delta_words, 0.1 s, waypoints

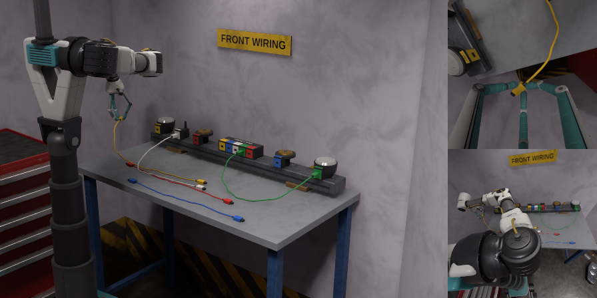R -493 723 2584, 5 97 25, -100 5 -1, 15, tips 0 -17 198, 10 8 197, -9 9 198. Base. Camera 885, 0 32 95, 100 0 0

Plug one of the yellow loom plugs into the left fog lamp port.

R right 77 down 15 near 32 tipnear 1 cw 16 close 14t500513496i489492495m510491495 B500500500
